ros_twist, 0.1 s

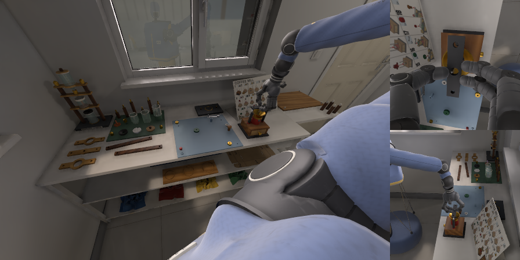R 386 -837 196, 13 -7 -99, -85 50 -14, 20, tips 0 -23 159, 15 20 160, -15 20 160. Base. Camera 115 -64 628, 57 -48 -66, -65 -76 0

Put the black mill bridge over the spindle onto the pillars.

twist: {linear: {x: -0.001, y: -0.001, z: -0.006}, angular: {x: 0.00, y: 0.00, z: 0.00}}
gripper: {position: 0.006}
thumb: {thumb_x: 0.000, thumb_y: 0.000, thumb_z: 0.000}
index: {index_x: 0.000, index_y: 0.000, index_z: 0.000}
middle: {middle_x: 0.000, middle_y: 0.000, middle_z: 0.000}
cmd_vel: {linear: {x: 0.000, y: 0.000}, angular: {z: 0.00}}
